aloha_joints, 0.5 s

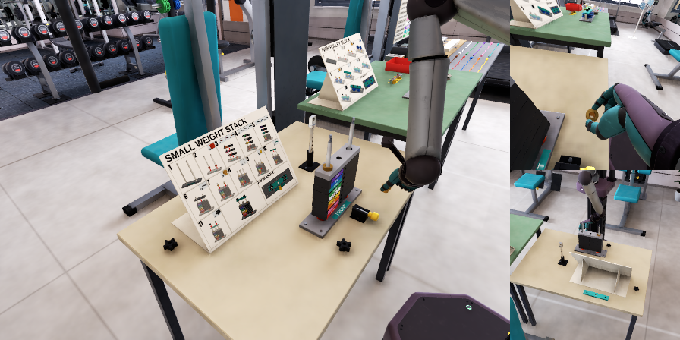R joints -20 76 22 114 82 -68 51, 391 90 78, 50 -2 -87, -4 -100 0, 11, tips 16 29 124, 16 65 125, 7 45 63, -10 43 56, -22 42 51. Torso joints 832. Base. Camera 86 844 640, 65 -51 -56, -64 -76 -5
[-0.352, 1.321, 0.380, 1.989, 1.430, -1.185, 0.889, 0.12, 0.016, 0.029, 0.124, 0.016, 0.065, 0.125, 0.007, 0.045, 0.063, -0.010, 0.043, 0.056, -0.022, 0.042, 0.051, 0.832, 0.000, 0.000, 0.000]

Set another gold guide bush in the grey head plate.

[-0.268, 0.837, 0.446, 2.287, 1.355, -1.099, 0.577, 0.00, 0.017, 0.044, 0.119, 0.018, 0.050, 0.120, 0.007, 0.045, 0.062, -0.010, 0.043, 0.056, -0.021, 0.042, 0.051, 0.832, 0.000, 0.000, 0.000]
